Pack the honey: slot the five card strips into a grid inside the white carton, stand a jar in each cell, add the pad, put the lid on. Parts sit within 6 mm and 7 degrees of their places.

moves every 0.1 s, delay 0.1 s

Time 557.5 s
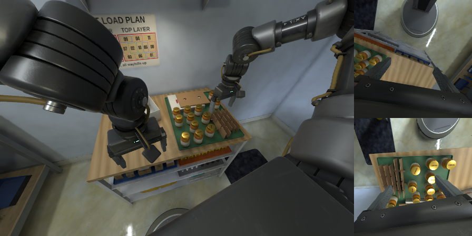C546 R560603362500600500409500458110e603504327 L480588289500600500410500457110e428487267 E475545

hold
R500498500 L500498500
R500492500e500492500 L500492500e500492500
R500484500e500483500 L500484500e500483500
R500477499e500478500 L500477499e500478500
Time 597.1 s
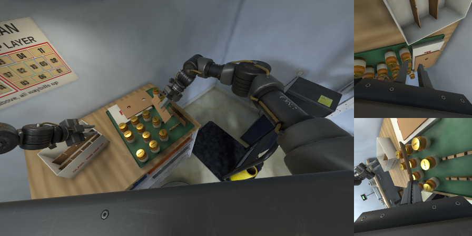C556 R479632356430562464552578535002e568570333 L399638325528574561462450578025e345558238 E495555

R484488491486504523500 L535489515521518497500
R484488491486504523500 L535490513521518498500
R484488491487504522500 L534490513521518498500
R486488491487504521500 L534490512521518498500
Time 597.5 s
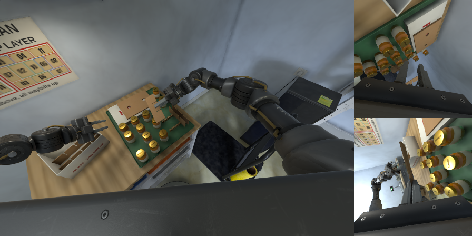C556 R472627352413528460524596515002e571585329 L414634331547553570480429567025e346562243 E495555

R488488492488504520500 L534490512520518498500
R490491494491503515500 L534490512520518498500
R493494497494502510500 L535489511520518498500e510515528
R497497499497501506500 L535490510520518498500e511515529
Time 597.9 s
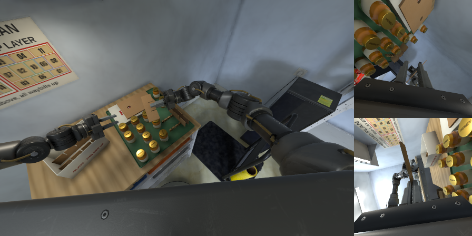C556 R468623350408504461503600502002e571594325 L427630336565534568492414550025e348567250 E495555

R499500499499500502500 L534490510521518498500e513517530
R500501499 L534490509520518498500e514517529
L534490509520518498500e516515531
L530491508518516498500
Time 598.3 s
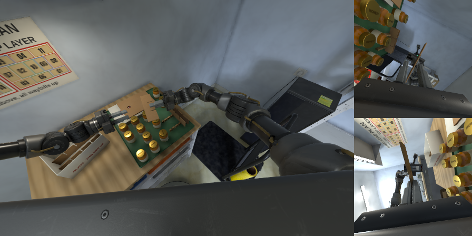C556 R468622349408500461500600500002e570596324 L443625340584511553500402520025e355575266 E495555

L527492506516514499500
L520494504512510499500
L514496503508507499500
hold
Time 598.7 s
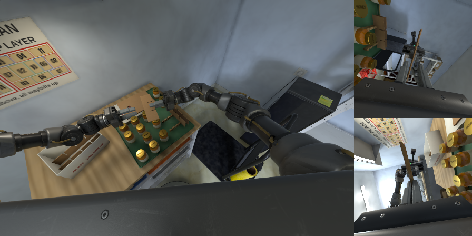C556 R468623349408500461500600500002e570596323 L452623342591501540500400502025e359579273 E495555

L502499500501501500500
hold
L500500500
hold
hold
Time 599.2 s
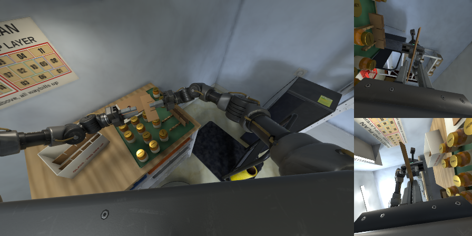C556 R468622349408500461500600500002e570596324 L453622343592500539500400500025e361579275 E495555

L508500503
L516500507500501500500
L522500511
L526500513500501500500
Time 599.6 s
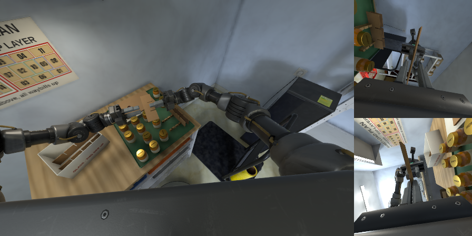C556 R468622349408500461500600500002e570596324 L459622346593500538500400500025e364581279 E495555

L523500511500501500500
L517501508500501501500
L509500503
L503499501
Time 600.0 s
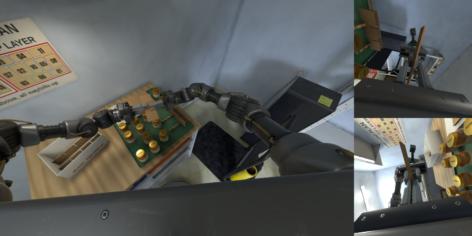C556 R468623349408500461500600500002e570596324 L466623349593500536500400500025e368583283 E495555

hold
L500500500500500500475
hold
hold
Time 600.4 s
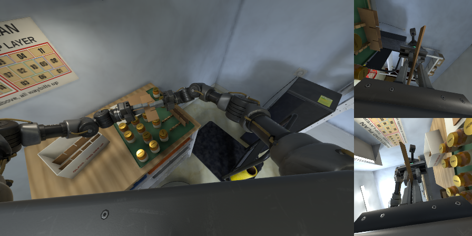C556 R468623349408500461500600500002e570596324 L466623349593500536500400500014e368583284 E495555

hold
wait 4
R500500500500500500520
hold
hold
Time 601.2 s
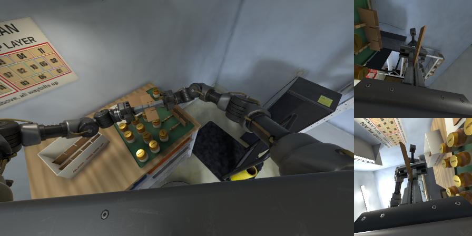C556 R468622349408500461500600500002e570596324 L466623349593500536500400500002e368583284 E495555

hold
hold
hold
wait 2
R508500503 L493499497e497496498
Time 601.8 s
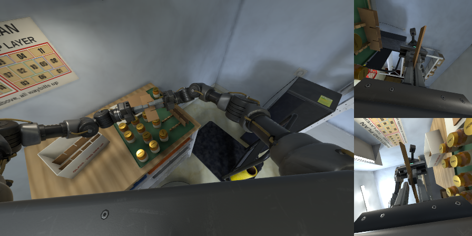C556 R468623349408500461500600500022e570596324 L466623349593500536501400500002e368583284 E495555

R516500506 L483500493e491493492
R525502510502500497500 L470502488498499502500
R528506512504499492494 L460505485496498506500
R523511512508497486500 L452509483492497513500
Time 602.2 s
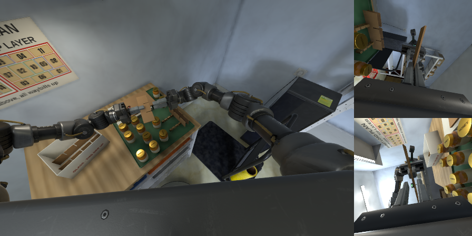C556 R476623353408504461503600502022e575592325 L457623345593504538503400502002e361578276 E495555

R516516509512496481500 L449512483488496518500
R513517509514496478500 L447515483486495520500
R514518509514496477500 L445516482485495522500e481462470
R515519510514496477500 L445516482485495522500e485469471
